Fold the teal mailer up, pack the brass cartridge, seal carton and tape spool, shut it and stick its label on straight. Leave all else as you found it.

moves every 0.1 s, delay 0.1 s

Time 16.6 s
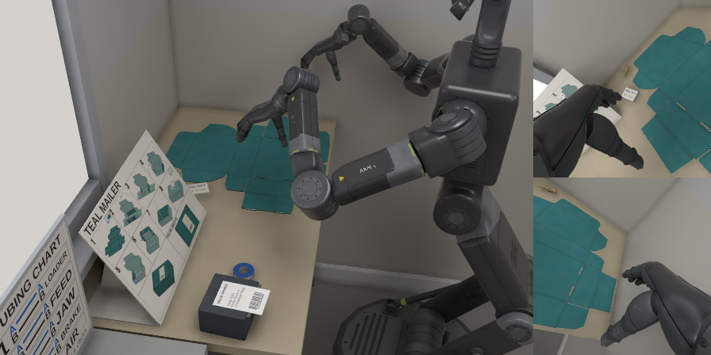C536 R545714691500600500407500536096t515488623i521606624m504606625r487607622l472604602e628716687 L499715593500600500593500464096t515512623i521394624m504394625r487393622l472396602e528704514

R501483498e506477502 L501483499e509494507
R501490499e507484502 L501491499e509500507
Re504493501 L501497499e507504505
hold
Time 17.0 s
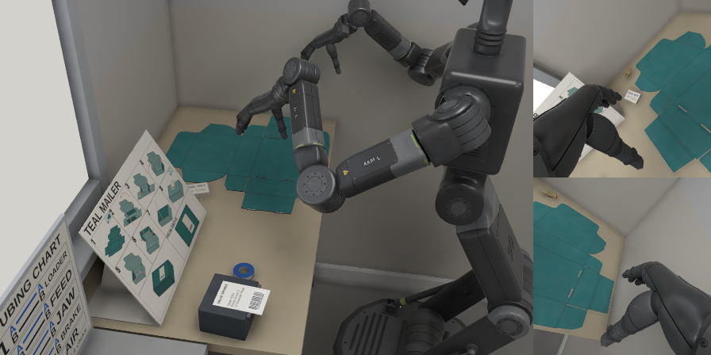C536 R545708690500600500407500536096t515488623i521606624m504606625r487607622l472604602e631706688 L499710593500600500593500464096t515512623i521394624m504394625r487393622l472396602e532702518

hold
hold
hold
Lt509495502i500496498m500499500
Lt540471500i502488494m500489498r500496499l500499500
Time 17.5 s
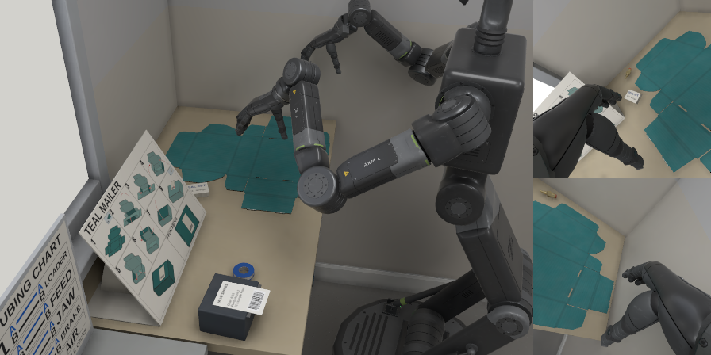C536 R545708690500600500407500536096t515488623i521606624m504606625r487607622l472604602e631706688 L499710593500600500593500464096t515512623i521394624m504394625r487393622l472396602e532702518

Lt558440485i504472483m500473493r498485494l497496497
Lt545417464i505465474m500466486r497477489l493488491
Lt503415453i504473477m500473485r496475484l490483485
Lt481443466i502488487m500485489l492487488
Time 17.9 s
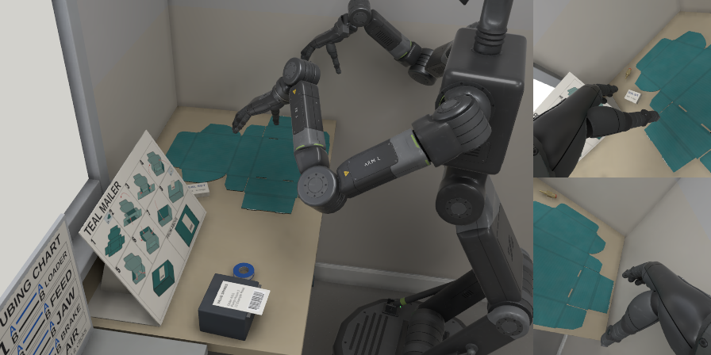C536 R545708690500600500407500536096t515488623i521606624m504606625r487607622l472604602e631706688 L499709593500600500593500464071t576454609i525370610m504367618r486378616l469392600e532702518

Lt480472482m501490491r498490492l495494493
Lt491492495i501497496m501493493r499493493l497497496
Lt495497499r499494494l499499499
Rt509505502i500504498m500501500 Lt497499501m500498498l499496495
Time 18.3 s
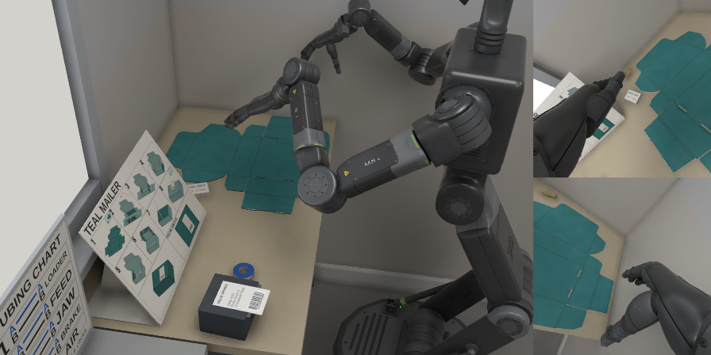C536 R545708690500600500407500536096t515488623i521606624m504606625r487607622l472604602e630706688 L499709593500600500593500464028t559397574i526360601m505348604r483359602l461381590e532702518

Rt540530500i501512494m500511498r500505499l500501499 Lr500498498
Rt558560485i504528483m500526493r498515494l497504497 Lt499500500
Rt546583464i505535474m500534486r497523488l493512491 Lt501500499
Rt503584453i505528477m501527485r496525484l490517485 Lt500500499
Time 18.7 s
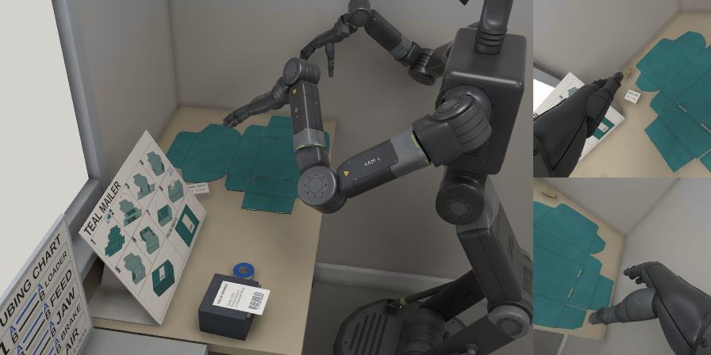C536 R545708690500600500407500536087t557517622i522617619m504620623r487613620l472604603e630706688 L499709593500600500593500464028t556396575i527360601m505346602r482355598l461380588e532702518

Rt481557466i502512487m501516488l491515485
Rt479527483i501504495m500510491r498512489
Ri500501498m500506494r499508493
R501500499t495503500m500504496r499505495 L501500499
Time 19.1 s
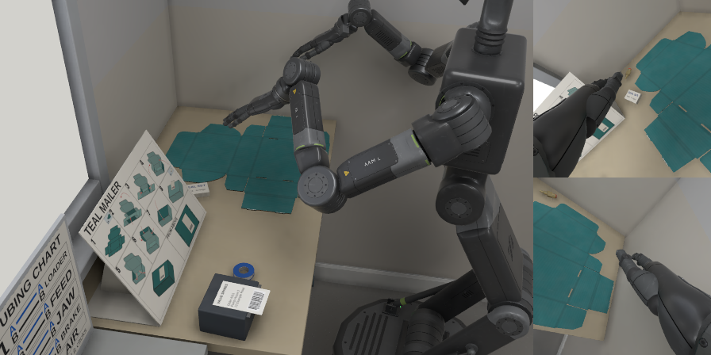C536 R545708690500600500407500536030t561601576i527642598m505649606r483639603l462620590e630706688 L499709593500600500593500464028t555396574i527360601m505346602r482355598l461380588e532702518

R496513499498503496500r500502498 L511511496499501496500i500497496
R489532498496506489500 L525527491496502490500
R484542497494507486500t500501499 L533536488495503487500
R482542497494508486500 L533538487494504487500
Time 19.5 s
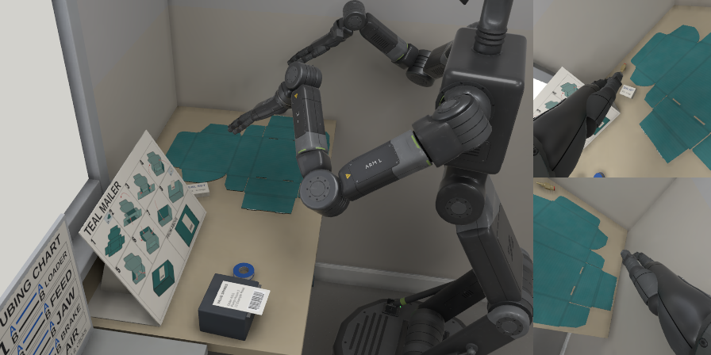C536 R543715690508600496409508540030t556603575i527643597m504653602r482645598l461620589e627707687 L504715592507600497593492463028t556396574i526360601m505346602r482355598l461379588e534705516

R481541499495507489500 L527539488495503488500
R480540500496505492500 L518539491496503490500
R479540501497503495500t501500500 L504541496497502493500
R477539503499502497500 L490543500498501495500
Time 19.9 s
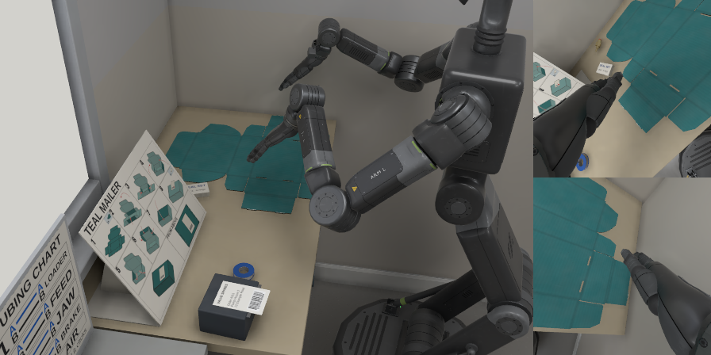C536 R535734690524596486416528547029t556604574i527643597m504653602r483645598l461620589e617710681 L516732587524597489588474460028t556396574i526360601m505346602r482355598l461379588e541713512

R476537504t499500500 L482540502
R477533503t497501500 L479535503
R479532503t496501500 L478533503
R480531503t499500500 L479532502500500501500
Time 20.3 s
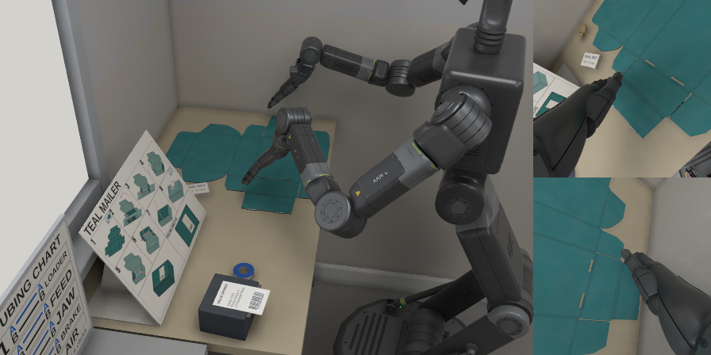C536 R525750691528595484418532548030t556604574i527643597m504653602r483645598l461620589e609711676 L509749588528595487586469460028t556396574i526360601m505346602r482355598l461379588e543716512

R486521502 L485522501
hold
L500500500
hold
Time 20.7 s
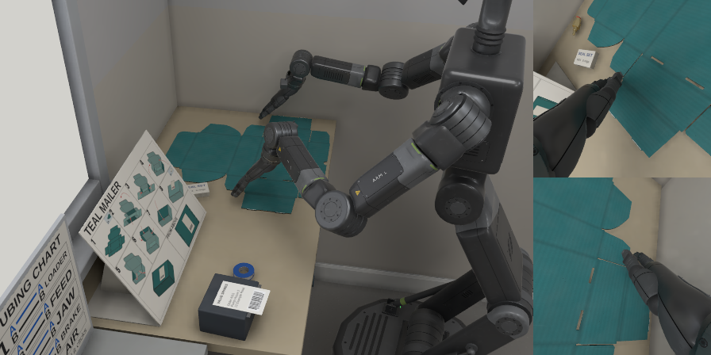C536 R519759692527595485418531548029t555604574i527643597m504653602r483645598l461620589e603711672 L503759589528595486586469460028t556396574i526360601m505346602r482355598l461379588e544717514

hold
R500499500
hold
L500498499
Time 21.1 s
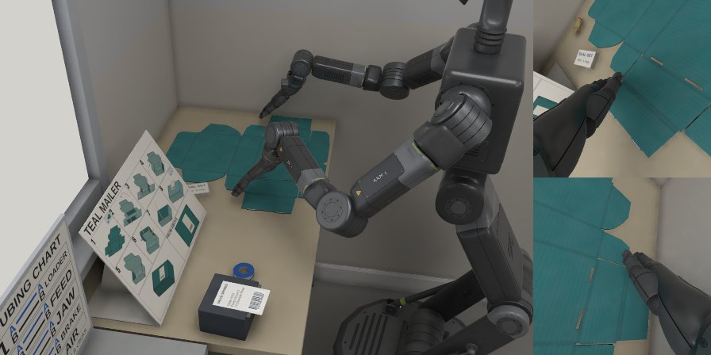C536 R519759692527595485418531548029t555604574i527643597m504653602r483645598l461620588e604711672 L503759589528595487586469460028t556396574i526360601m505346602r482355598l461379588e544717514

L500497499
hold
hold
hold
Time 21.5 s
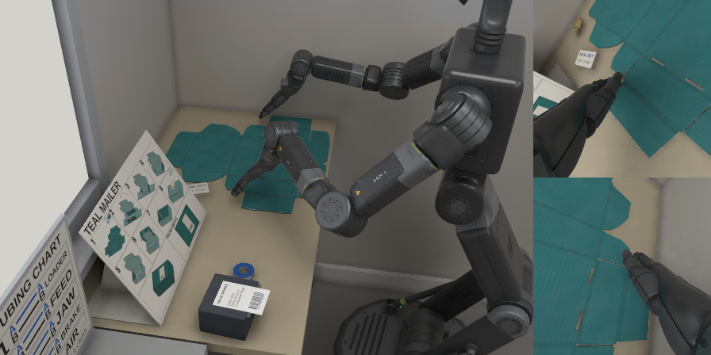C536 R519759692527595485418531548029t555604574i527643597m504653602r483645598l461621588e603711672 L503759589528595487586469460028t556396574i526360601m505346602r482355598l461379588e544717514

R501499499 L501500499l500501500
R501502499 L501502499
R501504499 L501504499
R500505499 L501505499l499496495
R500504499 L501505499
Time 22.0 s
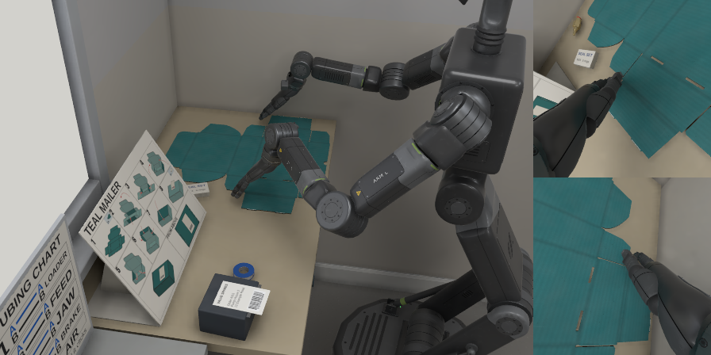C536 R519761692527595485418531548029t555604574i527643597m504653602r483645598l461621588e604711672 L503760589528595487586469460028t556396574i526359601m505346602r482355598l461382591e544717514

R501504499 L501505499
R501504499 L501505500
R501504499 L501505500
R501504499 L501504499
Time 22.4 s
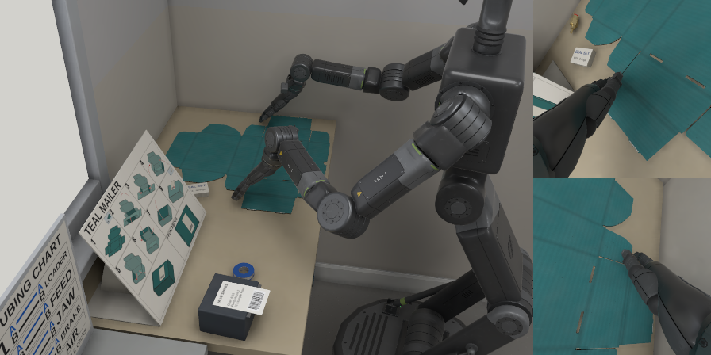C536 R519763692527595485418531548029t555604574i527643597m504653602r483645598l461621588e603712671 L503763589528595487586469460028t556396574i526359601m505346602r482355598l461379588e545718514

R501505499 L501504498
R500505499 L501505499
R501504499l500502497 L501505499
R501504499 L501505499
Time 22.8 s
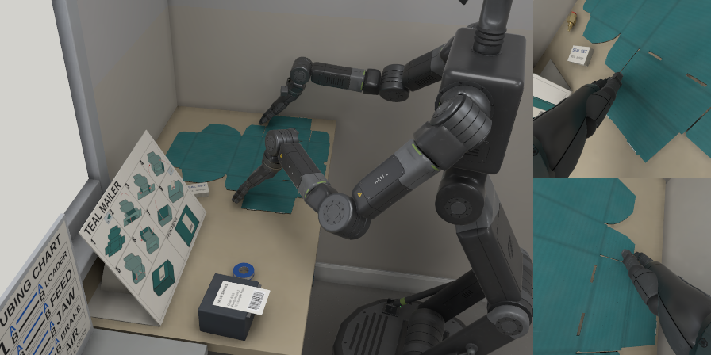C536 R519766692526595485418530548030t555604574i527643597m504653602r483645598l461621588e603712671 L503765589528595487586469460028t556396574i526359601m505346602r482355598l461379588e546719514

R501498499 L500498499m500500499
hold
Rl499502497 Lm500501501
hold
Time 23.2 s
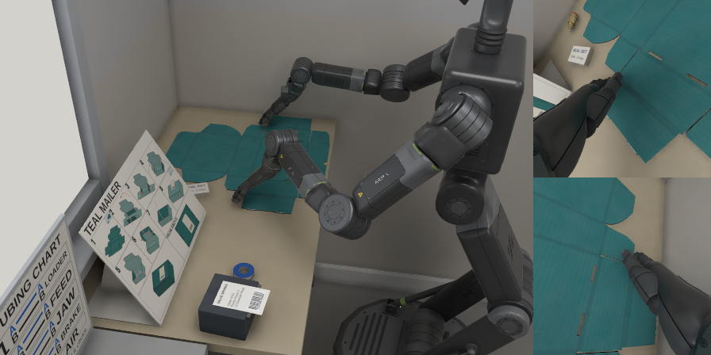C536 R519766692526595485418530548030t555604574i527643597m504654602r483645598l461621588e603712671 L503765589527595487586470460028t556396574i526359601m505346601r482355598l461379588e546719514

hold
hold
R504499496 L505499498
R507499493 L508500497
R509499491499500499500 L509500497
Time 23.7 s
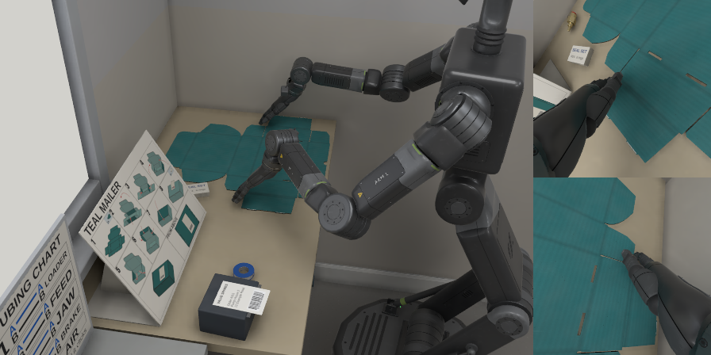C536 R520766692526595485418530548030t555604574i527643597m504654601r483645598l461621588e604713671 L504765589528595487586469460028t556396574i526359601m505347602r482355598l461379588e546719514

R510499490 L511500497
R519500490 L521500496500500499500
R529500490m500499502 L531500494
R535499492 L536499493500499500500m500501502
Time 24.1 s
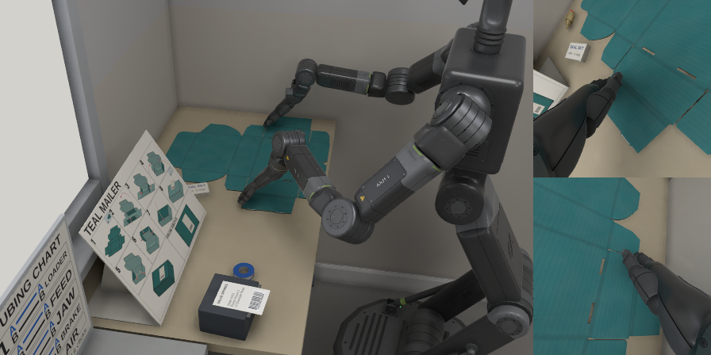C536 R524766688527595485418531548030t555604574i527643597m505654601r483645598l461621588e610716671 L509766587528595487586469460029t556396574i526359600m504346601r482355598l461379588e548721511

R534499493499499500500m500498502 L535499493m500502502
R532499493m500498502 L533499493m500502502
R529499493m499498502 L530500493m500502502
R525500492 L525500492
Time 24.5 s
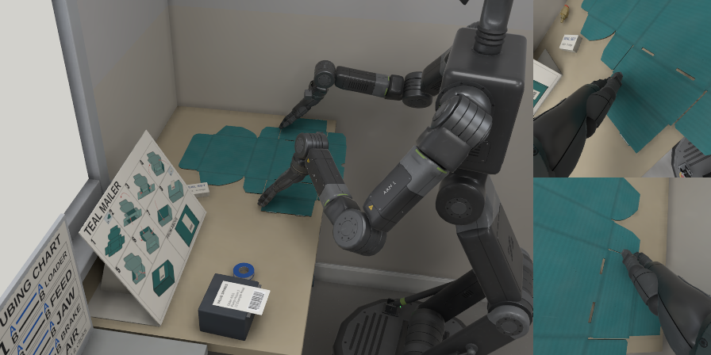C536 R539765685526595485417530547029t555604574i527643597m505653603r483645598l460621588e624720674 L524765585527595488587470460028t556396574i526359600m504347602r482355598l461379588e554725506

R520500490 L520499490500500499500
R513500486m500500499 L513499486l500501500
R507500482m500501498 L507500482
R501500479 L501500480
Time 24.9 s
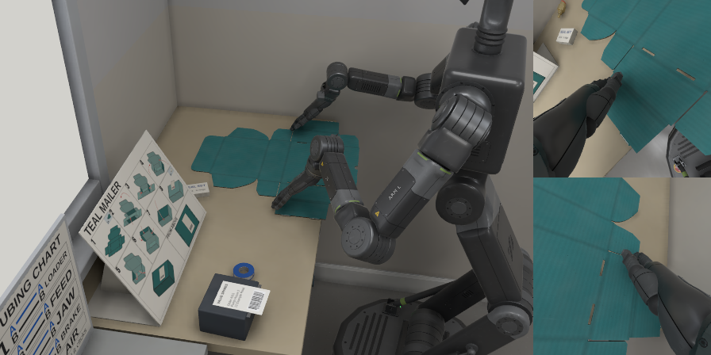C536 R547765681526595485417530547029t555604574i527643597m504652604r483645598l460621588e633721674 L533765581528595488587470461028t556396574i526359600m504347602r482355598l461380588e559727501

R498500479m501501497 L498500480m500501501l499496495e500494481
R497500482m502501497 L497500483
R497500484m503502496 L497500486
Rm504503494 L498500492
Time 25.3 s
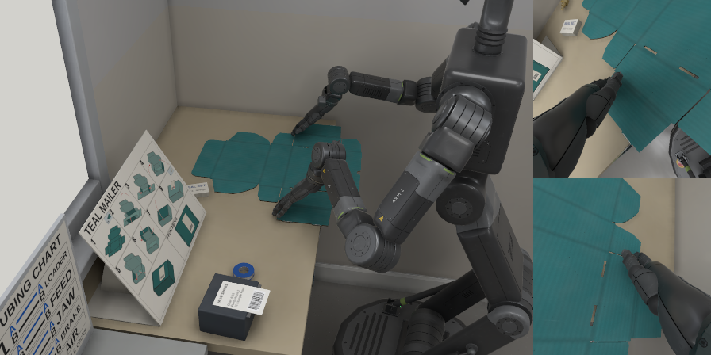C536 R547765673526595485417530547029t555604574i527643597m502652604r483645598l460621588e632723672 L533765573528595488587470460028t556396574i526359600m505347602r482355598l461380589e559725493

R499500497m504504493
Rm503504492
Rm501503493
Rm499498503
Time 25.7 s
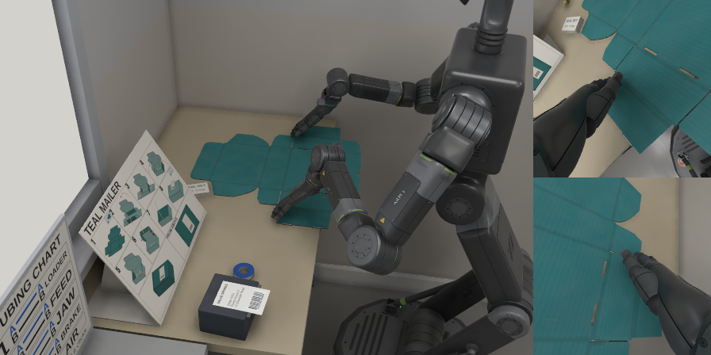C536 R547766671527595484417531547031t555604574i527643597m506657596r483645598l460621588e632724671 L532765571528595488587470460028t556396574i526359600m505347602r482355598l461380588e560724491

L501499499
hold
R500498499m499497504 Lm499500501
Rm499499503
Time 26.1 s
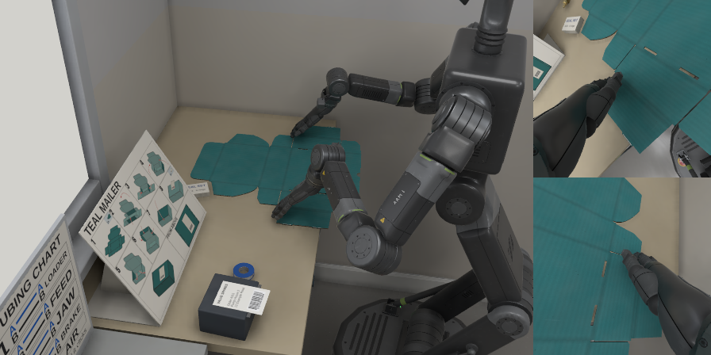C536 R546765671527595484417531547030t555604574i527643597m505655599r483645598l460621588e632724671 L532765571528595488587469460028t556396574i526359600m505347602r482355598l461380588e560724491

Rm500499503 Li500497496m499500500
hold
hold
R499500500m500497503 L499500499
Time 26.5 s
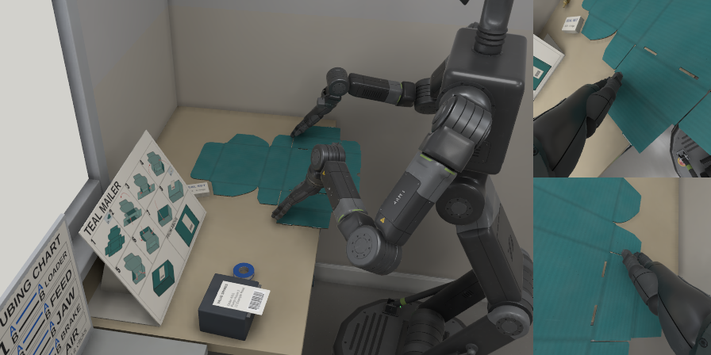C536 R546765671527595484417531547030t555604574i527643597m504654602r483645598l460621587e631724671 L532765571528595488587470460028t556396574i526359600m504347603r482355598l461379588e560724491

R496500499500499500500 L498501499500499499500m499499498 B498500497
R492499498500498499500m501498502 L496501498m499499498 B495501494
R488499498500498499500m501500499 L495500497500498499500m499499497 B493502491
R485499497500498500500 L493500496499497499500 B491502489
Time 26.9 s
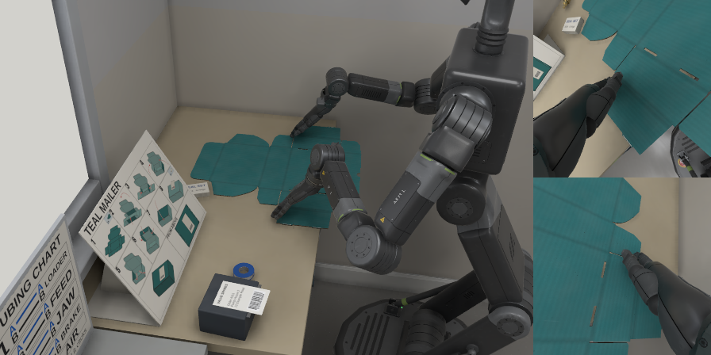C536 R546765671527595484417531547029t555604574i527643597m504653603r483645598l460621587e631724670 L532765571528595488587470460028t556396574i526359600m504348604r482355598l460379588e560724491

R481500497500497500500 L490501495499497499500m500499496 B489502487
R478499497500496500500m501499501 L489500495500497499500m499499496 B487503485
R477499497500496500500m501500501 L488500495500496500500m499498495 B487503483
R476499496500496500500 L487499495500496500500m499500497 B486503482
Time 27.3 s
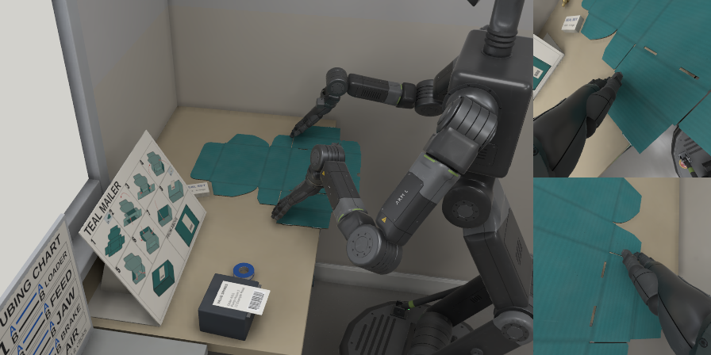C536 R546765671527595485417531546029t555604574i527643597m504653601r483645598l460622587e631723666 L532765571528595487587469461028t556396574i526359600m504347600r482355598l460379588e560723491

R474499497500496500500m501499501 L487499496500496500500m500502503 B485503481
R474499497500496500500m501499501 L487499496500496500500m501501503 B485504481
R475499497500497500500l500501499 L488499496500496500500m501501503 B485504481
R476499497500497500500l500500499 L488499495500497500500 B486503482
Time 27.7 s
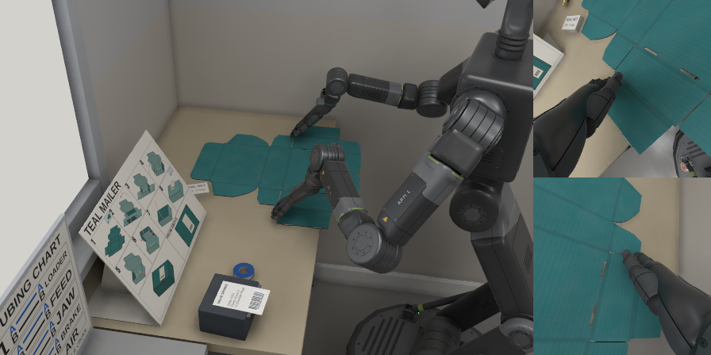C536 R546765671527595484417532546030t555604574i527643597m504654601r483645598l460622587e631720660 L532765571528595487587469461029t556396574i526359600m504347601r482355598l460379588e560723491

R478499497500497500500 L490499495500497500500m501501502 B487502484
R481500498500497500500m501498502l500501498 L491499497500497500500 B489502486
R484499498500497501500 L492499498500498500500 B490502488
R487499499m500498502l500501499 L494500498500498500500m501500501 B492502490
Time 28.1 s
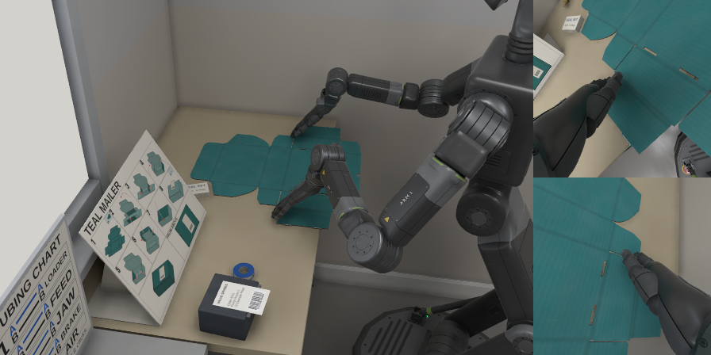C536 R546765671527595484417531547030t555604574i527643597m505653602r483645598l460622585e630717655 L532765571528595488587469461028t556396574i526359600m504347602r482355598l460379588e560722491

R491499499500499500500 L496500498 B495502493
R495499499 Ll500501500 B497501496
hold
hold
